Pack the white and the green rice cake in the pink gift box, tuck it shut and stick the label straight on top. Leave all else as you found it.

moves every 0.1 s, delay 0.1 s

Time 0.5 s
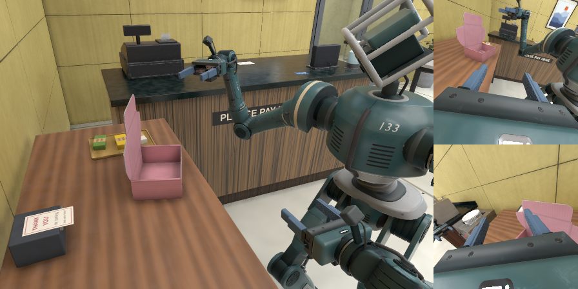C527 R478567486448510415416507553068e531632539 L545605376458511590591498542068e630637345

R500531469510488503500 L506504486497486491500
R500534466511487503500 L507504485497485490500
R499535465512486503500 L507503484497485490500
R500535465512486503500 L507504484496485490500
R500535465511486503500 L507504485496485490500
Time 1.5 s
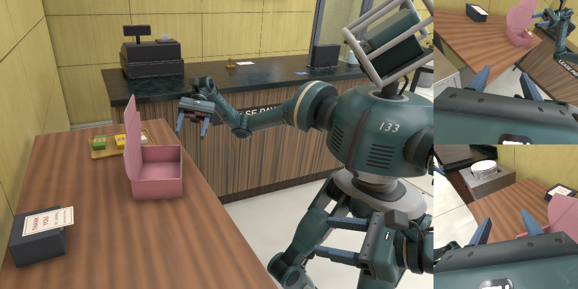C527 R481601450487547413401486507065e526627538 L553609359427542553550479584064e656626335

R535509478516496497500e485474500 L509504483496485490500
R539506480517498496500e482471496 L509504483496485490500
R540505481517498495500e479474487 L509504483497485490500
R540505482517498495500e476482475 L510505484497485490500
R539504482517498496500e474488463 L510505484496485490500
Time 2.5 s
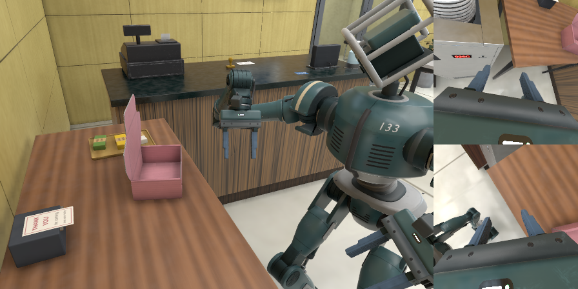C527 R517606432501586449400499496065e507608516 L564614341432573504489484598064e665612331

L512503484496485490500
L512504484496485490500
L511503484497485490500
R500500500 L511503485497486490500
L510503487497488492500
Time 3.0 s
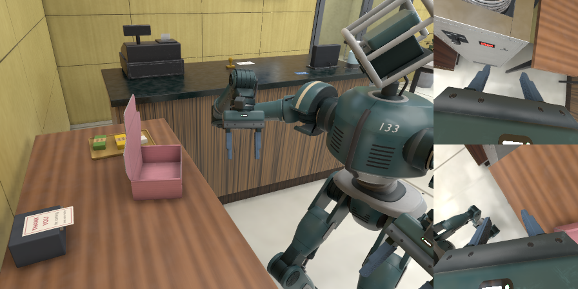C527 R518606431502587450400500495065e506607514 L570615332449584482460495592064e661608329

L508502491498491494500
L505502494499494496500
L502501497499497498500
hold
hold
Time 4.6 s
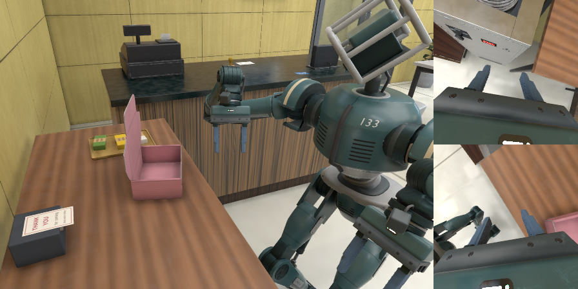C527 R507606443501587450400500497065e497607526 L559616340456586477453500588064e646607338

B505471494
B506469493
B506467493
B506466492
B506464492
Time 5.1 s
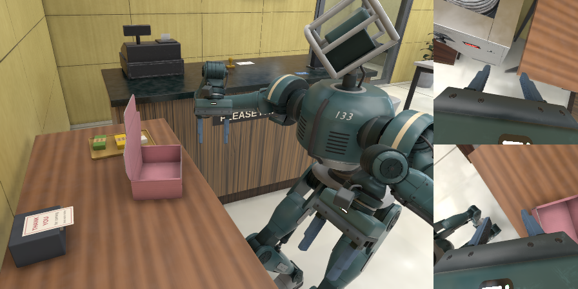C527 R494606458500587450400500500065e486607542 L544616354455586478455500589064e630607349

B507463492
B507462492
B507462492
B507461491
B507461491
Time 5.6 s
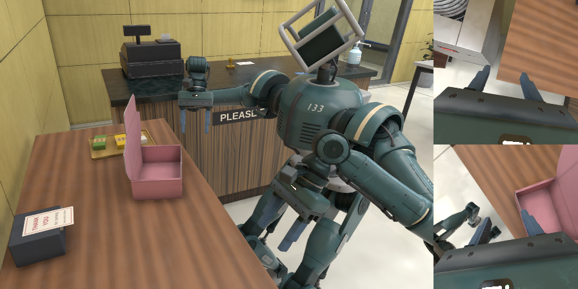C527 R479606476498587450400500503065e473607560 L525616370454586479458500591064e611607363

B507460491
B507460492
B507460492
B506462492
B506462491
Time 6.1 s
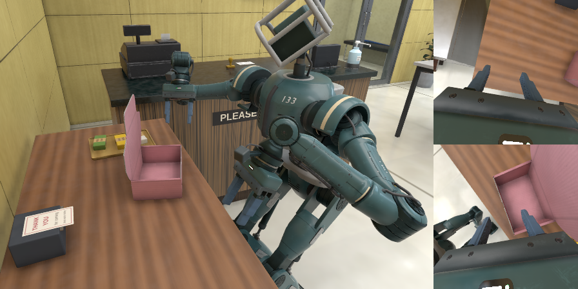C527 R463606496497587450400500506065e461607580 L506616389454586481461500592064e592607378

B507463491
B507465492
B506466493
B505468493
B505469493
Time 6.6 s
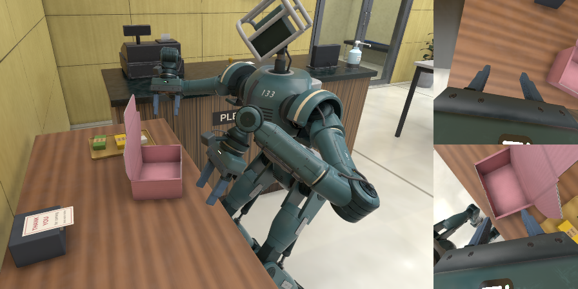C527 R450606514495587451400500509065e450607598 L490616405453586482464500593064e575607392

B505471494
B505474495
B505477495
B504479495
B503481496
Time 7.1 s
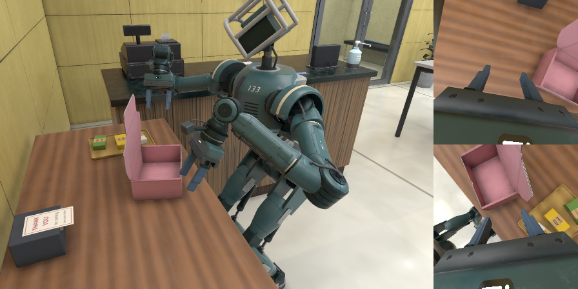C527 R441606527494587451401500512065e443607611 L478616417453586483466500594064e564607403

B503484496
B503487497
B502490498
B501492499
hold
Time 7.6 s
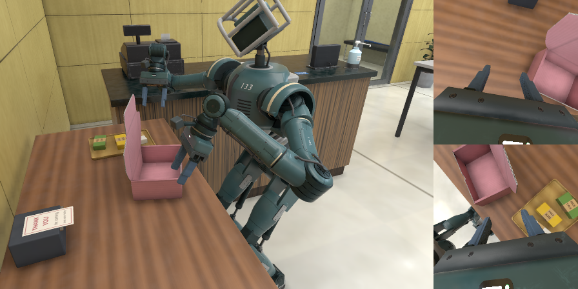C527 R437606533493587451401500513065e439607617 L473616424453586483467500594064e558607408

hold
hold
R498503502500498500500
R494506506500496500500
R489512510500492500500
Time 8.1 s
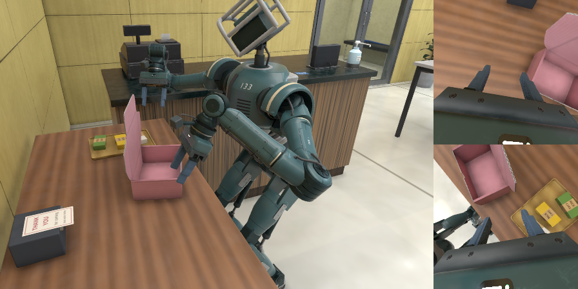C527 R436607535495587451400500510065e440608619 L473616424453586483467500594064e558607408

R484516514500488500500
R480521518500485499500
R477524521500483500500
R477525522499482500500
R477525522500482500500
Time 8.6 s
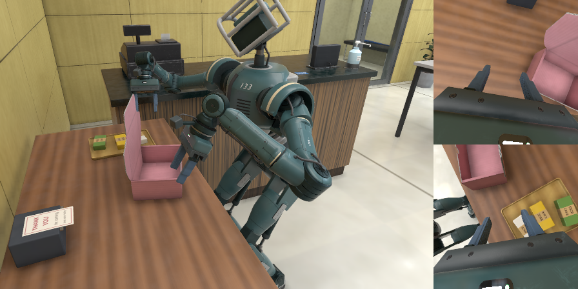C527 R425619544509587451402500482065e447612628 L473616424452586484467500594064e558607408

R476525522500482500500
R476525521500483500500
R479522520500484500500
R482519517500486500500
R487513512500490501500
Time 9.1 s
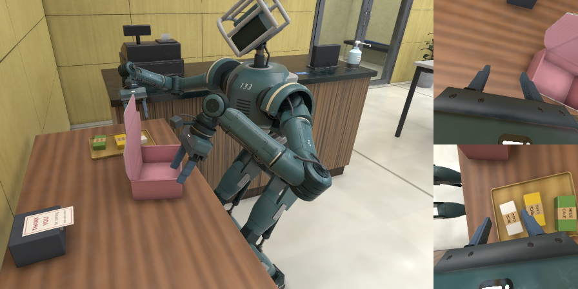C527 R413631555524586455412500453065e448615629 L473616424453586483467500594064e558607408

R492508507500494501500
R497504503
R499501501
hold
hold
hold
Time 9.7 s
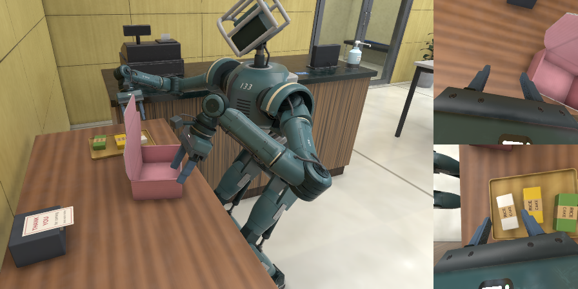C527 R411633557526586457414500449065e448615628 L473616424453586483467500594064e558607408

R500504499
R501509497
R503516494501499500500
R504521492
R505525491
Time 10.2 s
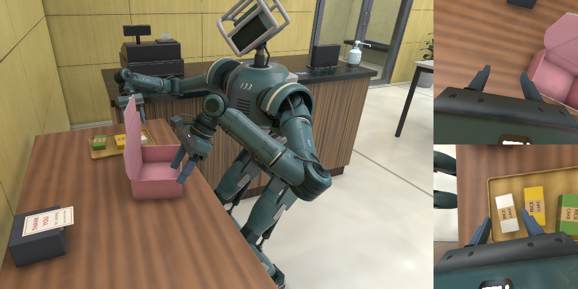C527 R412640555526587458415500448065e448617628 L473616424453586483467500594064e558607408

R505526492
R504522493
R503516495
R502510497
R501505498
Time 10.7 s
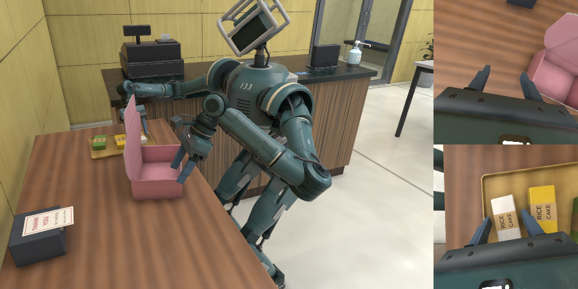C527 R414650552526587458415500448065e450621628 L473616424453586483467500594064e558607408

R500502499
hold
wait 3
R501500501
R501500501499499499497
hold
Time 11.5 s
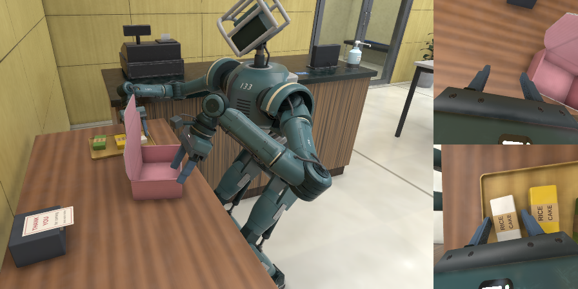C527 R414651552526587458415500448065e450621628 L473616424453586483467500594064e558607408

hold
R500500500500500500497
hold
R500500500500500500497
hold
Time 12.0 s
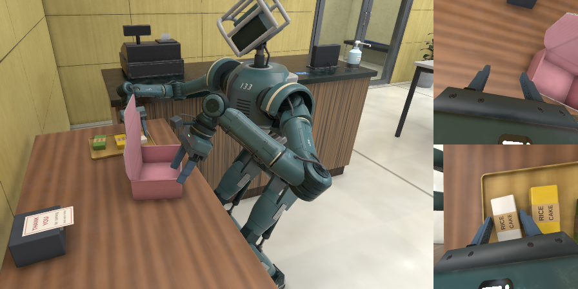C527 R414651552527586457415500447056e450621628 L473616424453586483467500594064e558607408

R500500500500500500497
hold
R500500500500500500497
hold
R500500500500500500497
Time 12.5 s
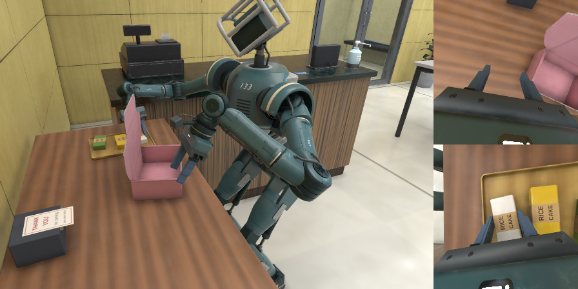C527 R414651552527586457415500447050e450621628 L473616424453586483467500594064e558607408

hold
hold
R500500500500500500497
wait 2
R500497500
R500492500
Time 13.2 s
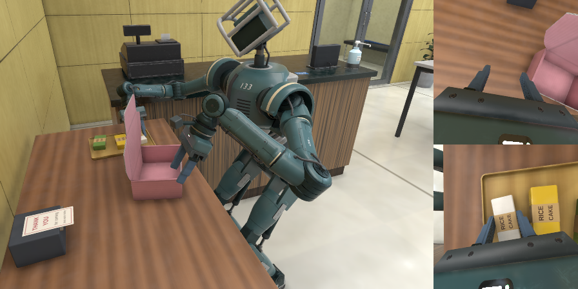C527 R414650552527586457415500447046e450621628 L473616424453586483467500594064e558607408

R500482500
R501475499500501500500
R504470497500504500500
R508471495501508500500
R512478491500512500500
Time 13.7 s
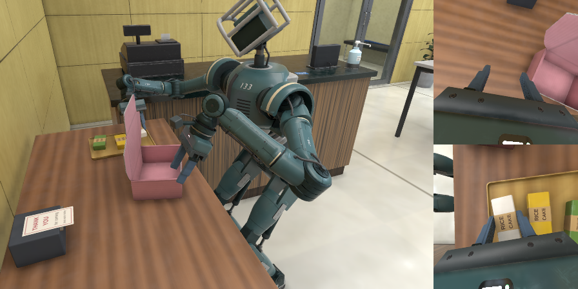C527 R415639551525586456413500451046e448617628 L473616424453586483467500594064e558607408

R516485488500515500500
R519491487500517500500
R520493487500518500500
R521493486500519500500
R521493486500519500500
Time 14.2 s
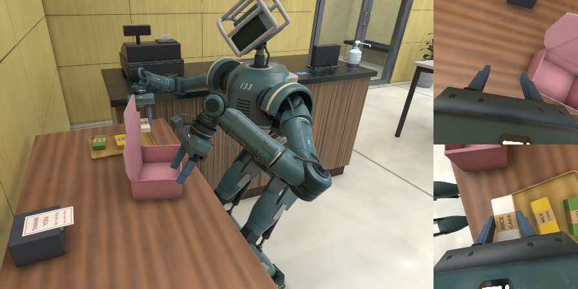C527 R425632545511587451402500479046e451615632 L473616424453586483467500594064e558607408

R520494487499519500500
R519494488499518500500
R520493487500518500500
R520493486500519499500
R520494487500519499500
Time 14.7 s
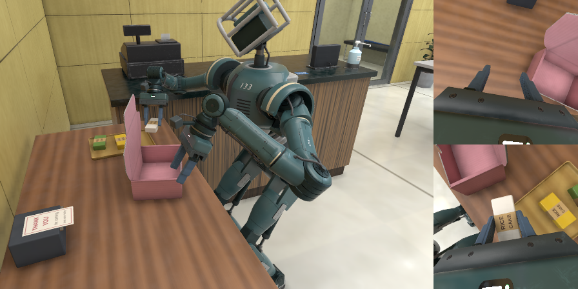C527 R436629537493586450401500514046e449615630 L473616424453586483467500594064e558607408

R520494488500518500500
R520493488500518500500
R520493487500519500500
R518493486500520500500e479497461
R516494483500519500500e478487459
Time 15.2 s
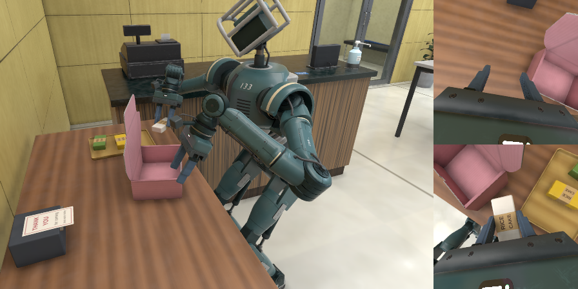C527 R447626530476586456412500547046e440616614 L473616424453586483467500594064e558608408

R512496476500519500500e478480454
R507497469500519499500e481476448
R502498461500518499500e484471447
R498500455500518500500e489467445
R496500453500519500500e494463447
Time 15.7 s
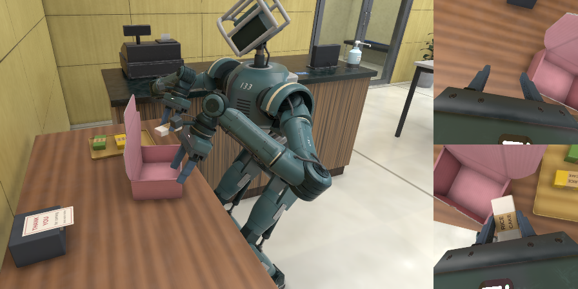C527 R451624514463587467433500574046e431602586 L473616424453586483467500594064e558607408

R496500452499519500500e501460447
R496499453499519500500e506459451
R496500453499518500500e512461451
R497500453500518499500e517465452
R497500453499518499500e522477450
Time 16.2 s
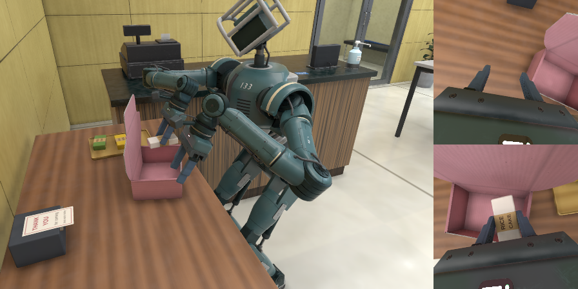C527 R448624488453586482463499593046e436582558 L473616424453586483467500594064e558607408

R498499458499517500500
R498500465499514499500e521494463
R499500475499510499500e517491475
R500500483499506499500e512493484
R500500492e506497492
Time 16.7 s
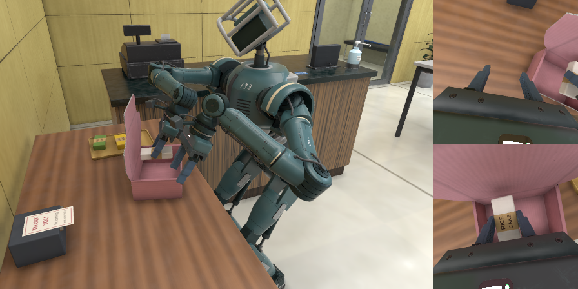C527 R447624470450586494489500599046e446576541 L473616424453586483467500594064e558607408

hold
R500499500500500500500
hold
hold
hold
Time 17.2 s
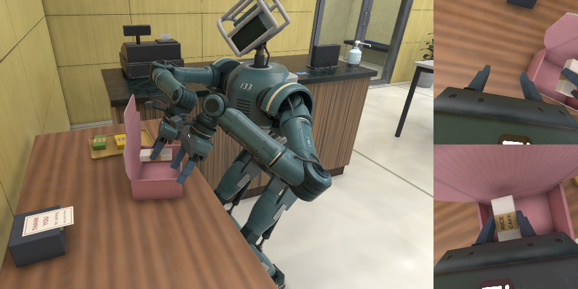C527 R447624468450587495490500600046e447576540 L473616424453586483467500594064e558608408

R499504500
R498510499
R497518498500501500500
R497525497
R497532497
